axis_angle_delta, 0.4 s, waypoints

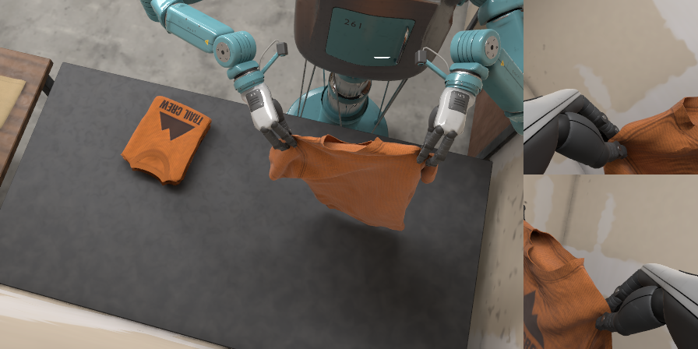R 485 -134 476, 27 60 -75, 89 14 43, 0, tips 16 40 126, 22 53 126, 4 48 126. L 504 130 568, 61 -17 -77, -79 -1 -62, 0, tips 16 -35 125, 22 -49 125, 4 -48 125. Base. Camera 901 -85 1528, -30 -8 -95, -21 98 -2

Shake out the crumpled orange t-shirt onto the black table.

right position: 1.2 -0.8 3.5; rotation: -0.61 -0.45 -0.65 14.4; gripper: 0.0; thumb: 0.4 4.3 -2.4; index: -0.4 -2.9 -1.5; middle: 0.1 -1.4 -0.9
left position: 0.3 0.7 -0.2; rotation: 0.76 -0.51 0.39 1.3; thumb: 0.5 -4.1 -2.1; index: -0.5 2.6 -1.5; middle: 0.1 1.3 -0.8
base: 0.0 0.0 0.0
